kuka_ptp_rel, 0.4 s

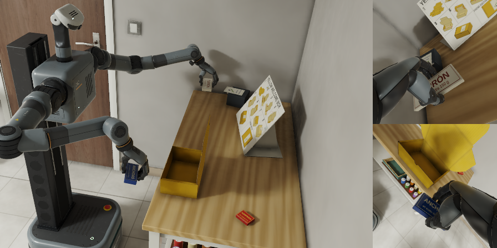R joints -6 90 0 137 73 -66 34, 443 -301 917, -23 -5 -97, 94 25 -23, 43, tips 17 12 123, 26 72 125, 6 71 124, -15 71 121. L joints 31 58 2 61 58 -68 -13, 625 617 898, 0 -1 -100, -100 -6 0, 51, tips 17 -11 123, 26 -79 125, 6 -79 124, -15 -80 121. Torso joints 601. Base. Camera 798 -1410 1870, -12 84 -53, 98 17 6

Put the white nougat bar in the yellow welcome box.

R: PTP_REL {A1 -0.08, A2 -0.11, A3 -0.05, A4 0.03, A5 -0.23, A6 0.03, A7 -0.10}
R: GRIP(28.0)
L: PTP_REL {A1 -9.04, A2 -2.75, A3 -1.10, A4 21.57, A5 -6.45, A6 -2.64, A7 16.54}
L: GRIP(36.3)
